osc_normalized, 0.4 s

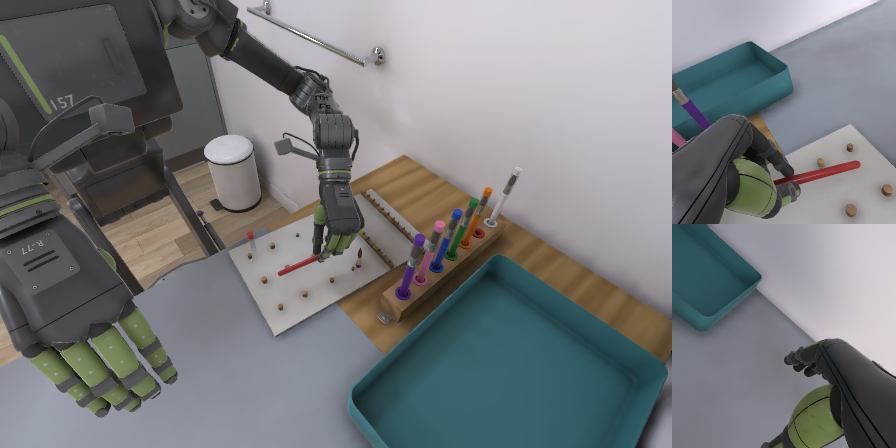R 524 -131 245, 0 0 -100, 100 0 0, 96, tips 15 -12 123, 21 106 124, 4 106 125, -13 107 122, -28 104 102. L 475 167 73, -5 -38 -93, -96 27 -6, 0, tips 15 -35 125, 16 -55 126, 6 -43 68, -10 -40 61, -21 -40 54. Base. Camera 769 -98 570, -48 49 -73, 70 71 2

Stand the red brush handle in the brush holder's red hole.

[0.000, 0.002, 0.000, 0.000, 0.000, 0.000, -1.00, 0.000, 0.000, 0.000, 0.000, 0.000, 0.000, 0.000, 0.000, 0.000, 0.000, 0.000, 0.000, 0.000, 0.000, 0.000, 0.080, 0.325, 0.131, 0.262, -0.269, -0.222, 1.00, 0.007, -0.006, -0.004, 0.000, 0.000, 0.000, 0.000, 0.000, 0.000, 0.000, 0.000, 0.000, 0.000, 0.000, 0.000, 0.000, 0.000, 0.000]
